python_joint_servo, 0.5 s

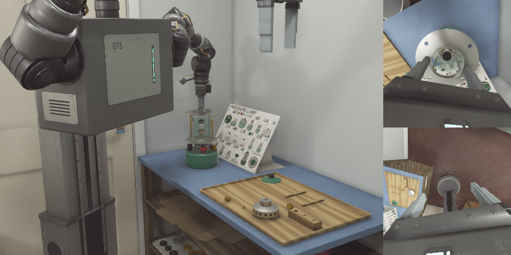R joints 140 -1 -129 69 -77 60 149, 555 -102 606, 0 0 -100, 0 -100 0, 110. L joints 65 128 -118 66 -50 32 63, -143 804 267, 0 0 -100, -46 89 0, 83. Torso joints 892. Base. Camera 832 -853 639, -51 83 -23, 85 52 -2
right.servo_j([2.441, -0.016, -2.253, 1.204, -1.342, 1.043, 2.597])
right.gripper.move(0.110)
left.servo_j([1.140, 2.235, -2.056, 1.150, -0.874, 0.555, 1.095])
left.gripper.move(0.083)
torso.move(0.892)
base.move(0.000, 0.000, 0.000)

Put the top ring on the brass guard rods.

right.servo_j([2.441, -0.015, -2.252, 1.206, -1.342, 1.042, 2.598])
left.servo_j([1.192, 2.212, -2.111, 1.133, -0.862, 0.532, 1.106])
left.gripper.move(0.073)
